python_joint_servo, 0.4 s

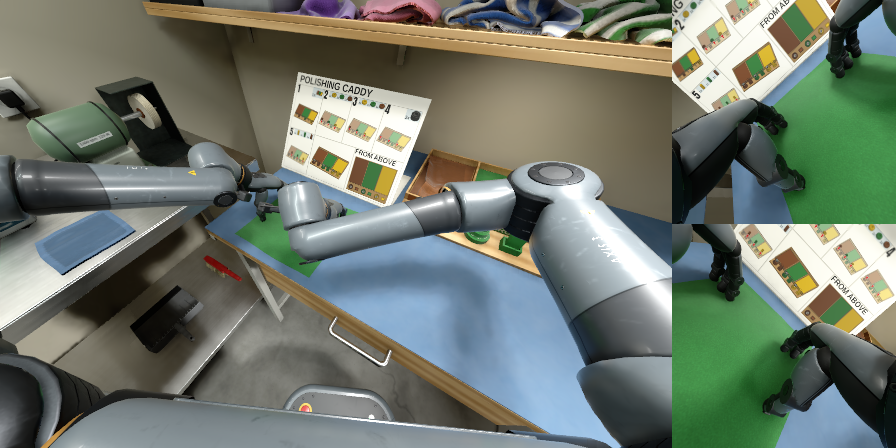R joints 84 30 -88 113 49 -95 121, 504 71 839, 1 0 -100, 95 -31 1, 78, tips 17 0 124, 28 94 125, 6 95 125, -17 94 121. L joints 85 85 -101 118 77 -28 25, 580 221 838, 0 -2 -100, -83 56 -1, 78, tips 17 0 124, 28 -94 125, 6 -94 125, -17 -94 121. Torso joints 545. Base. Head 5 49. Camera 128 7 1298, 66 5 -75, 8 -100 0
right.servo_j([1.459, 0.520, -1.534, 1.968, 0.855, -1.659, 2.107])
right.gripper.move(0.078)
right.move_thumb(0.017, 0.000, 0.124)
right.move_index(0.028, 0.094, 0.125)
right.move_middle(0.006, 0.095, 0.125)
right.move_ring(-0.017, 0.094, 0.121)
left.servo_j([1.480, 1.483, -1.763, 2.059, 1.340, -0.487, 0.435])
left.gripper.move(0.078)
left.move_thumb(0.017, 0.000, 0.124)
left.move_index(0.028, -0.094, 0.125)
left.move_middle(0.006, -0.094, 0.125)
left.move_ring(-0.017, -0.094, 0.121)
torso.move(0.545)
base.move(0.000, 0.000, 0.000)
head.move(0.082, 0.849)

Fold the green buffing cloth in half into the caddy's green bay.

right.servo_j([1.456, 0.517, -1.538, 1.964, 0.851, -1.657, 2.108])
left.servo_j([1.473, 1.480, -1.764, 2.057, 1.329, -0.482, 0.441])
